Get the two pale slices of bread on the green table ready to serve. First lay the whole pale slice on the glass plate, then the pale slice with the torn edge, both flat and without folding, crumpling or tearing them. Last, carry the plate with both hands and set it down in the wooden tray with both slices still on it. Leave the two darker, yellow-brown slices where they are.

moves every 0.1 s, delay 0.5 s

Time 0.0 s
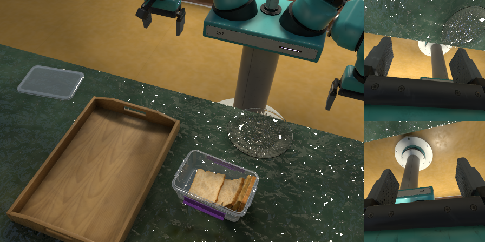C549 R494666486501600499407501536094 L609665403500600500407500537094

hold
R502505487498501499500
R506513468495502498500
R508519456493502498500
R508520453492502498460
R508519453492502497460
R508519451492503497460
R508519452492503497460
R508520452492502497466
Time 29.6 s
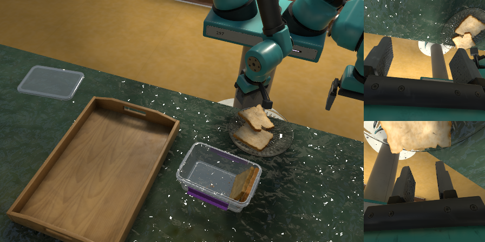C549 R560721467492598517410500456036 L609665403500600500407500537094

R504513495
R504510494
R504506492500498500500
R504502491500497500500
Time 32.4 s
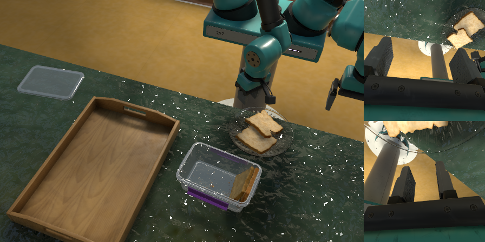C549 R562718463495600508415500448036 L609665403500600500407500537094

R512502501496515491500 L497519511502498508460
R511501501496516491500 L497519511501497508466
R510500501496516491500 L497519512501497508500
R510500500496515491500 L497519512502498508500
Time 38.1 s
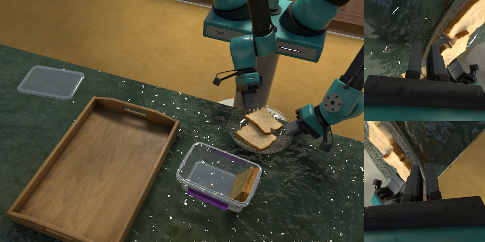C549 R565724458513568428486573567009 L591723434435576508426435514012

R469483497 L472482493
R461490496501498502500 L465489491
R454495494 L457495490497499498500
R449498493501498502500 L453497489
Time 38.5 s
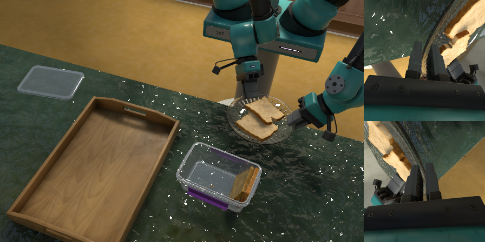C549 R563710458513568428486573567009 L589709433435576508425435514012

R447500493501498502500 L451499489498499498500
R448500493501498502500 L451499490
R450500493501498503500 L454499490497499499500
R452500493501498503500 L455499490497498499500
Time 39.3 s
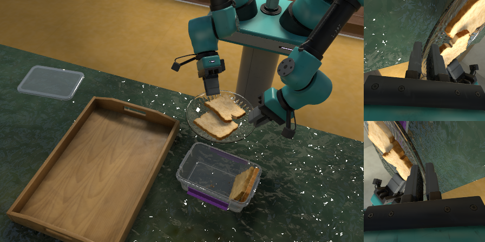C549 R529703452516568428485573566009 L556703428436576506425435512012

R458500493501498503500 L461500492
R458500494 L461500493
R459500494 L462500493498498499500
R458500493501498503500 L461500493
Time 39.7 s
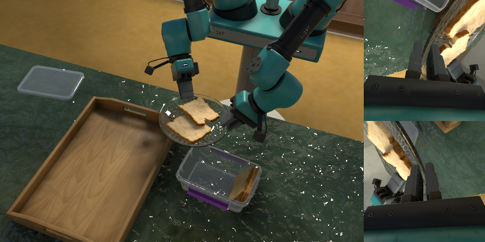C549 R507703448517568429483573566009 L534703424435576505425435511012

R458500492 L461500493
R458500492500499503500 L461499493498498498500
R458499492500499503500 L462499493
R457499492500499503500 L461499493
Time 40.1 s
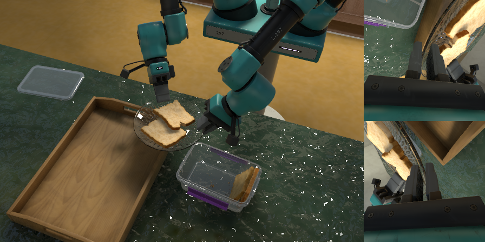C549 R489704444518568429483573566009 L517703421435576504425435510012

R459500492500499503500 L462500494
R460501492 L463501494499498498500
R465505493501499503500 L468506495
R472511494 L474511496
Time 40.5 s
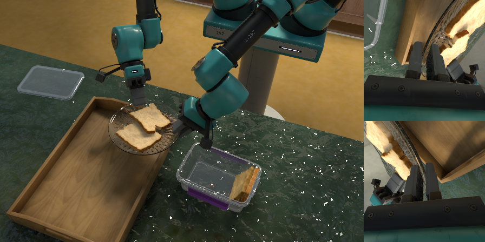C549 R471704441520568429482574565009 L499703418435576502424435509012

R480517496 L482517497
R485521497 L488521498498500499500
R493514498500500504500 L495514499
R497504499 L499505500
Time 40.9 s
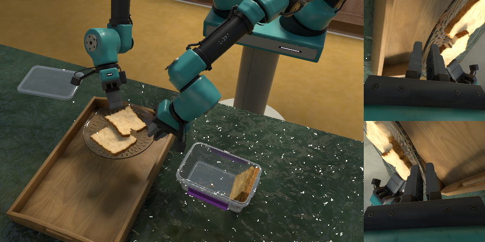C549 R454704438521568430481574565009 L483703415436577501424436508012

R499499499501500503500
hold
R499500500
R499501500 L501501500
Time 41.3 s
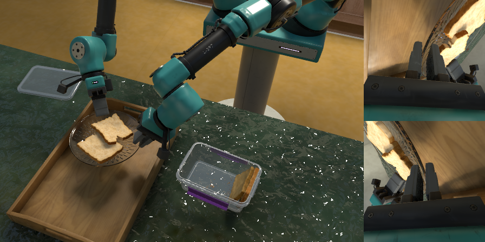C549 R447711436522568430480573565009 L475710414435576500424435507012

R499508499502500501500 L501507500501500497500
R499515499504500500500 L501515500502500495500
R499519499505501500500 L500519500503501495500
R499518499505501500500 L500518500503501495500
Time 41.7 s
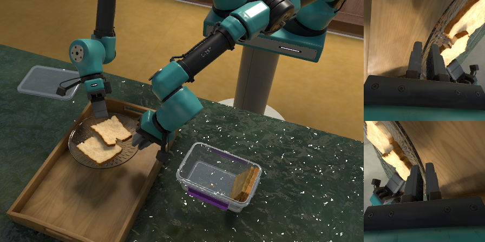C549 R446712436522568430479573565009 L475711413435576500424435507012

R499517499504500500500 L500516500502501496500
R499513499 L501513501501501497500
R499511499502500502500 L501510500500501497500
R499509500 L500508501
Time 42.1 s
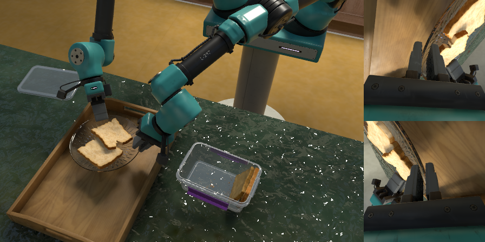C549 R446717436524569432481572567009 L475716413437578502422437505012

R499507500 L501507501
R500506499501500503510 L501506500499501499510
R500504500501500503507 L501504500500501499504
R500501500
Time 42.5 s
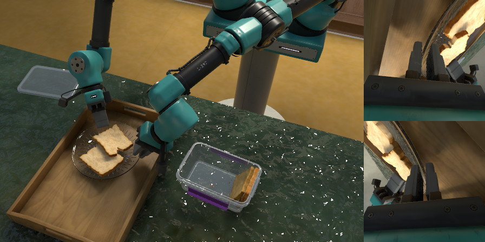C549 R446723436526571435484570570009 L475722413440579506421439502012

L501501500
R500500500500500501505 L500500500499500499504
L500500500
hold
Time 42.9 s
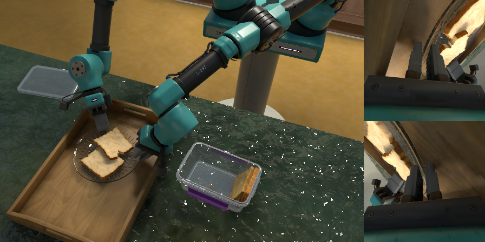C549 R446726436526572436483569570018 L475725413440580506420439502017

R500501501 L501501500
R500501501500500500506 L501500500500500500506
hold
hold
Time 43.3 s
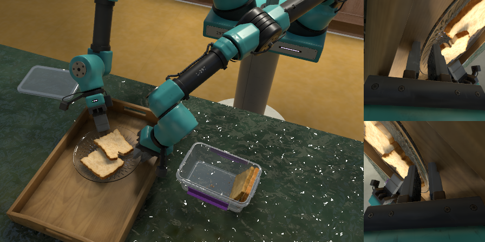C549 R446727436524573436482568571021 L475725413441580505420441503020

L500501500
hold
hold
hold
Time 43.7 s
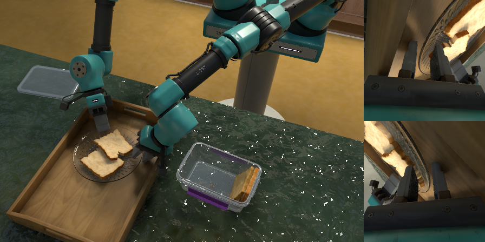C549 R446727436524573436482569571027 L475726413441580505420441503026

R499497503 L503495500
R498492506 L505490500
R498487505 L504485499
R499484503 L502484500
R499480502 L501480500
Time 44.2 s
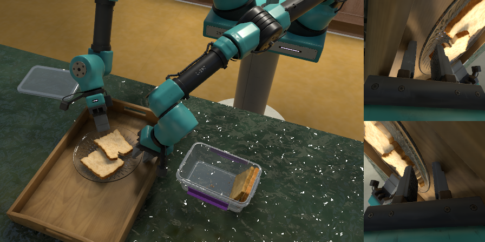C549 R446727436524573436482568571027 L475726413441580505420441503026

R500478501 L501478500
R501477501 L502477502
R502475503 L504474504
R505473509 L507473507
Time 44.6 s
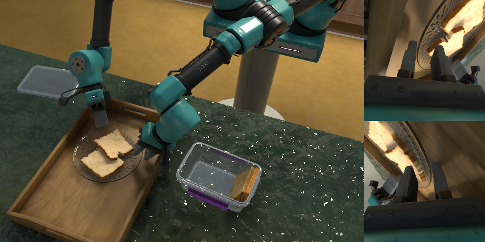C549 R445723438524573436482568571027 L477721413441580505420441503026

R508470514 L510470509
R509469515 L512470510
R509471514 L512472510
R506482509 L508482507
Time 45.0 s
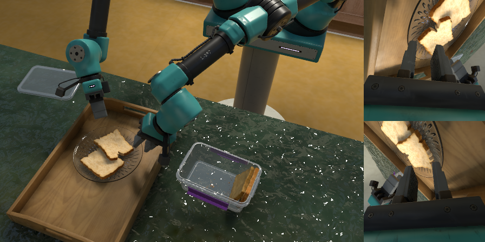C549 R445713439524573436482569571027 L478711414441580505420441503026

R502495503
hold
hold
hold
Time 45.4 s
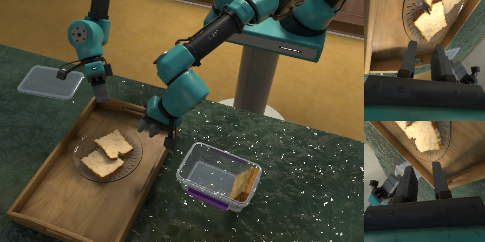C549 R449699444524573436482569571027 L482699418441580505420441503026

hold
hold
hold
hold
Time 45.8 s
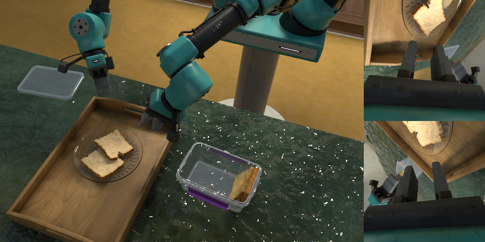C549 R450697446524573436482568571027 L483696419441580505420441503026

hold
hold
hold
hold
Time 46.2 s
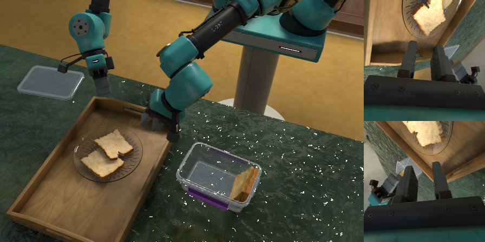C549 R450697446524573436482568571027 L483696419441580505420441503026

hold
hold
hold
hold
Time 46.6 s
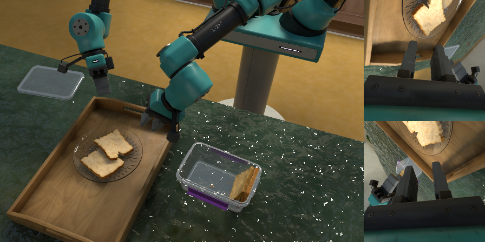C549 R450697446524573436482568571027 L483696419441580505420441503026

done
